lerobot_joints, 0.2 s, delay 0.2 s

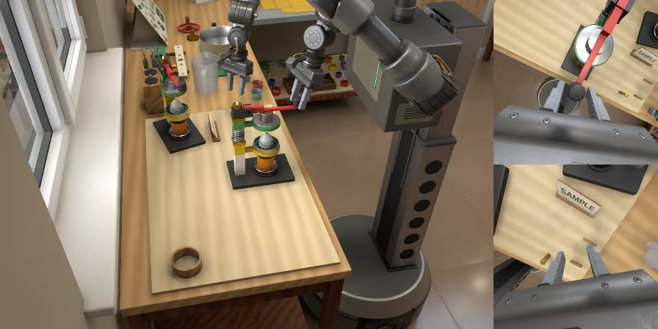R joints 112 44 -121 115 -64 4 -64, 497 -303 159, 10 7 -99, 68 -73 2, 42. L joints 134 -7 -100 131 -64 15 62, 347 14 280, 27 7 -96, 26 -97 0, 42. Torso joints 720. Base. Camera 701 1213 1046, -12 -76 -63, -99 17 -2
{"right_j1.pos": 112.0, "right_j2.pos": 44.3, "right_j3.pos": -121.4, "right_j4.pos": 115.1, "right_j5.pos": -63.6, "right_j6.pos": 3.8, "right_j7.pos": -64.4, "right_grip.pos": 38, "left_j1.pos": 133.7, "left_j2.pos": -6.7, "left_j3.pos": -100.3, "left_j4.pos": 131.0, "left_j5.pos": -64.2, "left_j6.pos": 15.4, "left_j7.pos": 62.3, "left_grip.pos": 38, "t1.pos": 719.9, "forward.pos": 0.0, "left.pos": 0.0, "turn_left.pos": 0.0}

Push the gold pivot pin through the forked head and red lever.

{"right_j1.pos": 106.2, "right_j2.pos": 36.0, "right_j3.pos": -123.2, "right_j4.pos": 130.3, "right_j5.pos": -63.3, "right_j6.pos": -5.1, "right_j7.pos": -56.7, "right_grip.pos": 38, "left_j1.pos": 137.0, "left_j2.pos": -0.1, "left_j3.pos": -100.3, "left_j4.pos": 126.9, "left_j5.pos": -65.5, "left_j6.pos": 21.7, "left_j7.pos": 51.9, "left_grip.pos": 38, "t1.pos": 720.3, "forward.pos": 0.0, "left.pos": 0.0, "turn_left.pos": 0.0}
